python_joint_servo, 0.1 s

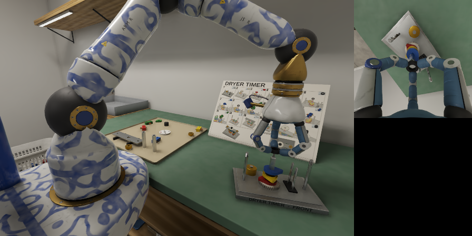R joints 15 34 -48 99 29 60 -22, 361 -355 114, 1 0 -100, 64 -77 0, 22, tips 0 -20 132, 16 9 132, -17 9 132. Torso joints 522. Base. Camera -95 -360 320, 79 54 -29, 57 -82 0
arm.servo_j([0.255, 0.585, -0.834, 1.733, 0.499, 1.044, -0.392])
arm.gripper.move(0.022)
arm.move_thumb(0.000, -0.020, 0.132)
arm.move_index(0.016, 0.009, 0.132)
arm.move_middle(-0.017, 0.009, 0.132)
torso.move(0.522)
base.move(0.000, 0.000, 0.000)

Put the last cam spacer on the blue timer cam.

arm.servo_j([0.256, 0.593, -0.830, 1.738, 0.502, 1.033, -0.393])
arm.gripper.move(0.019)
arm.move_thumb(0.000, -0.018, 0.131)
arm.move_index(0.015, 0.009, 0.131)
arm.move_middle(-0.015, 0.008, 0.131)
